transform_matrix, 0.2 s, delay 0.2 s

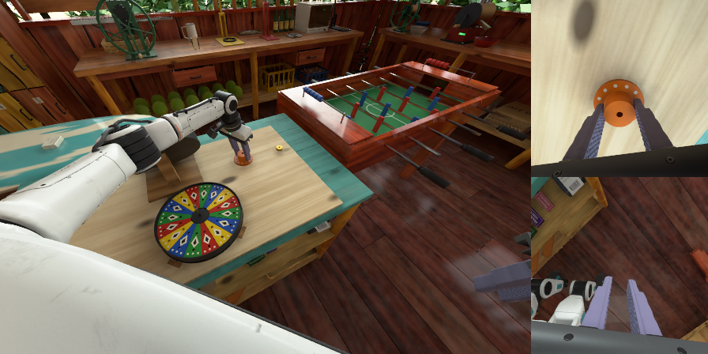R 330 -351 183, 0 0 -100, -9 -100 0, 25. L 663 299 40, 19 -5 -98, 28 96 0, 46. Base. Head 18 49. Camera 144 24 556, 63 21 -75, 31 -95 0
right matrix: 0.996 -0.086 0.002 0.330 -0.086 -0.996 0.002 -0.351 0.001 -0.002 -1.000 0.183; gripper: 0.025
left matrix: -0.943 0.276 0.188 0.663 0.271 0.961 -0.052 0.299 -0.195 0.002 -0.981 0.040; gripper: 0.046
base: 0.000 0.000 0.000
head: 0.319 0.851

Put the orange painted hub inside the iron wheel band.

left matrix: -0.943 0.275 0.188 0.663 0.270 0.961 -0.052 0.299 -0.195 0.002 -0.981 0.047; gripper: 0.035
